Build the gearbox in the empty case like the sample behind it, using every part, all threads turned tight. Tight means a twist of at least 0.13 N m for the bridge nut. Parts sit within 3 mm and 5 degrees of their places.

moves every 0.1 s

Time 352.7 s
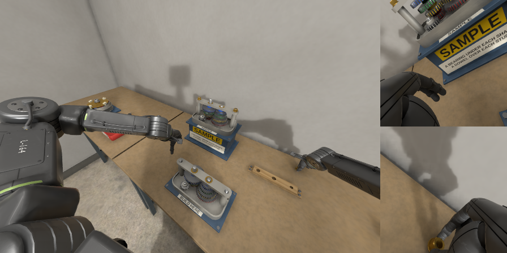C538 R641639342500600500570500572005t513526604i513551606m505537558r491534551l483533546e614563257 L486611354500600500470500405075t513504604i520417605m505417605r492466555l483467550e409544310

R490479498m500500497r500500498l500500498e503483498
R476472497500499500500
R460467495500498500500
R446464494500497500500m500500498r500501498l500501499
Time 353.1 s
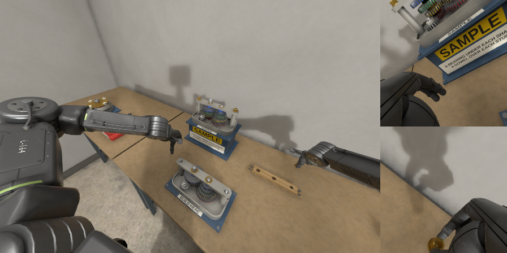C538 R634631341500600500569499572005t513526604i513551606m505537555r492533550l482533545e616555255 L486611354500600500470500405075t513504604i520417605m505417605r492466555l483467550e409544310

R436465493500496500500
R430469493499496501500e496476502
R426476492499496501500i502490497m500501499r500501499l500501499e491479509
R425483492499496501500e487485515
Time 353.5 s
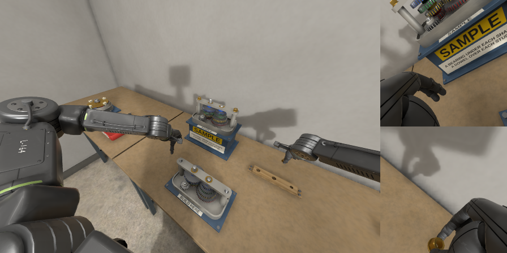C538 R610619339500600500565499576005t513526604i513551606m505537554r492535548l482534544e616546254 L486611354500600500470500405075t513504604i520417605m505417605r492466555l483467550e409544310

R428490493e485490517
R436497493500497500500e483495520
R448501494500497500500
R462502495
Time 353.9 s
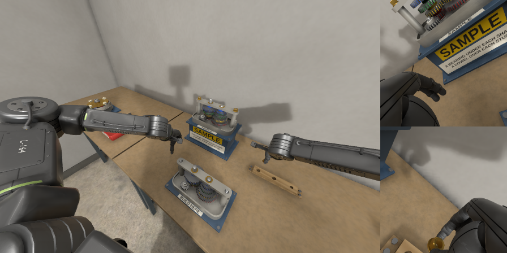C538 R587617337501600501563499578006t512526604i514551606m505538553r492535548l482534543e611543260 L486611354500600500470500405075t513504604i520417605m505417605r492466555l483467550e409544310

R475502497
R486502497
R493501498500499501500t502509498i501490497r500501499l500501500
hold
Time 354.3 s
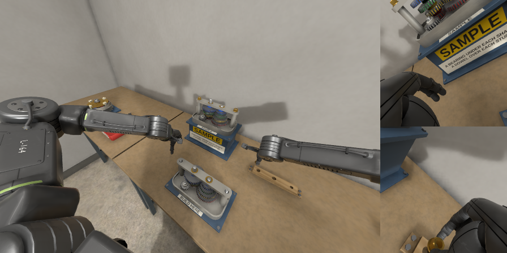C538 R580618337500600500562500579006t512526604i514551606m505538553r492535548l482535543e608543262 L486611354500600500470500405075t513504604i520417605m505417605r492466555l483467550e409544310

hold
hold
B499503498
B496511492
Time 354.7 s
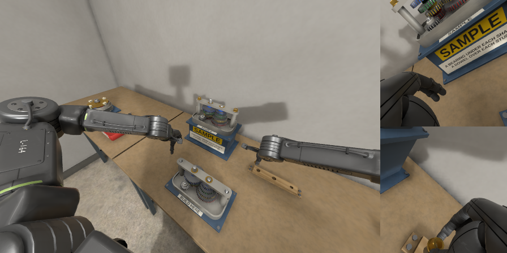C538 R580618337500600500561500579006t513526605i513551606m505538553r492536547l482535543e608543262 L486611354500600500470500405075t513504604i520417605m505417605r492466555l483467550e408544310

B491524483
B487536474
B484545468
B482552463
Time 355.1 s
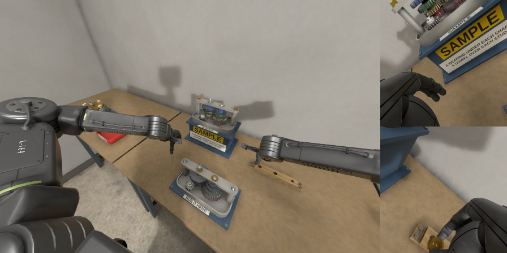C538 R579618337500600500561500579006t513526605i513551606m505538553r492536547l482535543e607543263 L485611353500600500470500405075t513504604i520417605m505417605r492466555l483467550e407544310

B481556460
B481556459
B482554461
R501500499 B484549465
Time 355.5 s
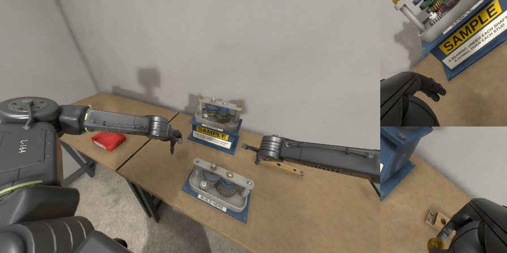C538 R580618337500600500561500579006t513526605i513551606m505538553r492536547l482535543e609543263 L486611354500600500470500405075t513504604i520417605m505417605r492466555l483467550e409544310

B486541470
B489531477
B493519486
hold
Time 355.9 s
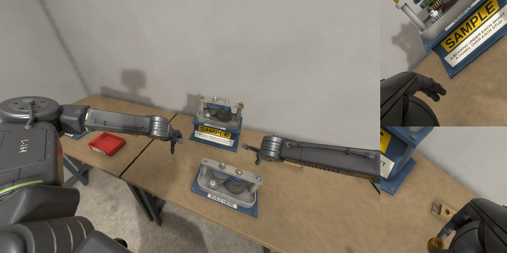C538 R581618337500600500561500579006t513526605i513551606m505538553r492536547l482535543e610544262 L487611354501600500470500405075t513504604i520417605m505417605r492466555l483467550e411544310

hold
hold
hold
hold
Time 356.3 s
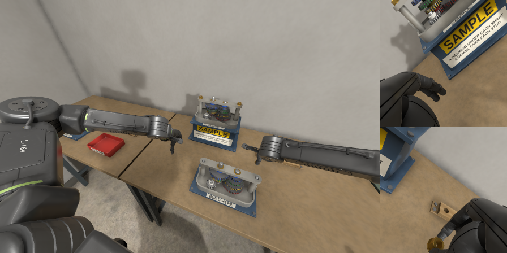C538 R580619337500600500561500579006t513526605i513551606m505538553r492536547l482535543e607543262 L486611354500600500470500405075t513504604i520417605m505417605r492466555l483467550e408544310

hold
hold
hold
R500499499
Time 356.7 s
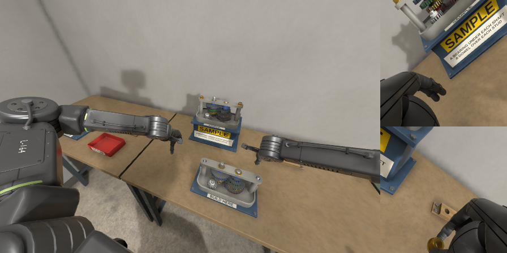C538 R580618337500600500561500579006t513526605i513551606m505538553r492536547l482535543e609543262 L486611354500600500470500405075t513504604i520417605m505417605r492466555l483467550e409544310

R494494498
R484487497500499500500
R468475496500498500500
R452465495500497500500e477474514
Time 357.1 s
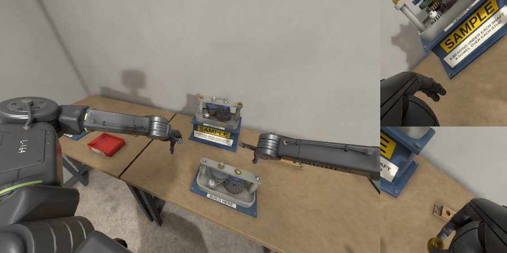C538 R574614336500600500561500580006t513526605i513551606m505538553r492536547l482535543e607541264 L486611354500600500470500405075t513504604i520417605m505417605r492466555l483467550e409544310

R438461494500497500500e463461519
R428464492500497500500e451457522
R422472492500496500500e447468523
R420481491499496500500e442476523
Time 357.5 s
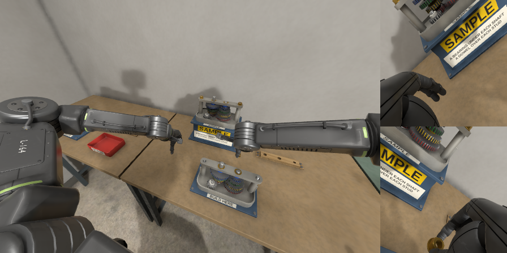C538 R550602334500600501557499582006t513526605i513551606m505538553r492536547l482535543e592527271 L486611354500600500470500405075t513504604i520417605m505417605r492466555l483467550e409544310

R424491492499496500500e441484521
R432499493e449498520
R447504494500498501500e466514518
R463505495500498501500e481522515
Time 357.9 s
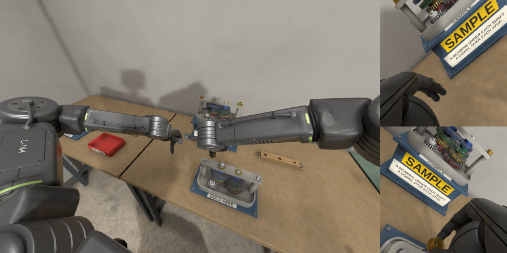C538 R525600332501600500554500584006t513526605i513551606m505538553r492536547l482535543e574526278 L486611354500600500470500405075t513504604i520417605m505417605r492466555l483467550e410544310

R479504496e492520510
R489502497e497515506
hold
hold
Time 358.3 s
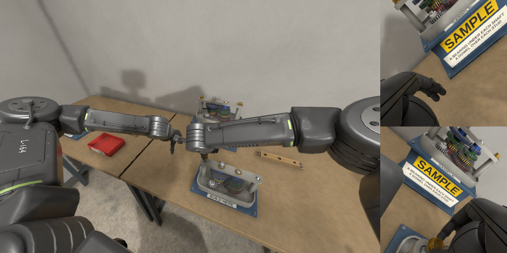C538 R519601331500600500553500585006t513526605i513551606m505538553r492536547l482535543e571531281 L486611354500600500470500405075t513504604i520417605m505417605r492466555l483467550e409544310

hold
hold
hold
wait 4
R501504498
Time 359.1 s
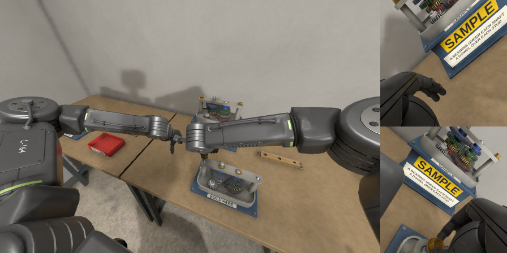C538 R519601331500600500553500585006t513526605i513551606m505538553r492536547l482535543e571531281 L486611354500600500470500405075t513504604i520417605m505417605r492466555l483467550e409544310

R501508498e502511503
R501509498e502514504
R501508499
R501507499
